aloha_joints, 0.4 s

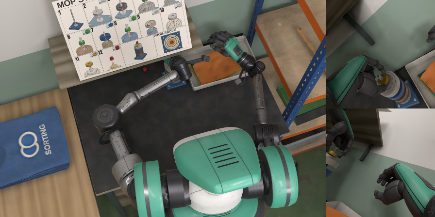R joints 46 5 5 45 115 -58 -105, 710 -120 134, 62 71 -34, 27 21 94, 20, tips 15 29 124, 21 64 125, 4 65 125, -12 64 122, -28 67 109. L joints 89 26 -85 91 34 -82 82, 628 54 171, 22 4 -98, -95 -24 -22, 14, tips 9 -25 125, 27 -63 125, 7 -44 69, -10 -41 63, -22 -41 56. Torso joints 250. Base. Camera -278 143 1709, 41 -1 -91, -12 -99 -4
[1.553, 0.452, -1.487, 1.590, 0.595, -1.428, 1.434, 0.14, 0.009, -0.025, 0.125, 0.027, -0.063, 0.125, 0.007, -0.044, 0.069, -0.010, -0.041, 0.063, -0.022, -0.041, 0.056, 0.809, 0.088, 0.088, 0.778, 2.007, -1.010, -1.826, 0.21, 0.015, 0.029, 0.124, 0.021, 0.064, 0.125, 0.004, 0.065, 0.125, -0.012, 0.064, 0.122, -0.028, 0.067, 0.109, 0.250, 0.000, 0.000, 0.000]

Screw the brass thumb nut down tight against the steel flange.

[1.553, 0.455, -1.489, 1.588, 0.595, -1.424, 1.429, 0.11, -0.005, -0.027, 0.124, 0.034, -0.064, 0.125, 0.007, -0.045, 0.069, -0.010, -0.041, 0.063, -0.021, -0.041, 0.055, 0.810, 0.088, 0.088, 0.777, 2.007, -1.011, -1.826, 0.21, 0.015, 0.029, 0.125, 0.021, 0.064, 0.125, 0.004, 0.065, 0.125, -0.012, 0.065, 0.122, -0.028, 0.067, 0.109, 0.250, 0.000, 0.000, 0.000]
